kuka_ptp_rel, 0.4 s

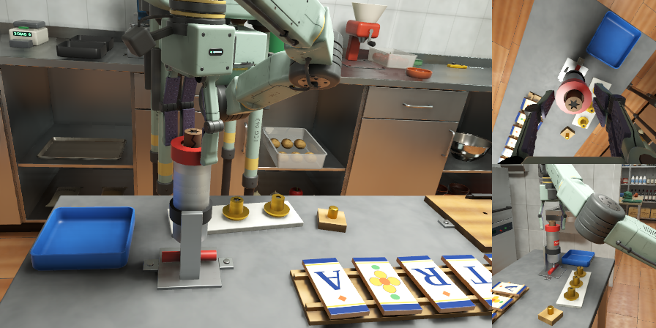R joints -19 116 70 71 70 115 11, 723 -193 202, 0 0 -100, -95 -31 0, 67. Torso joints 538. Camera 1184 -294 386, -85 33 -41, 32 94 9

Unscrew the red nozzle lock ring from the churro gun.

PTP_REL {A1 0.12, A2 -0.07, A3 -0.17, A4 -0.17, A5 0.17, A6 0.22, A7 45.48}
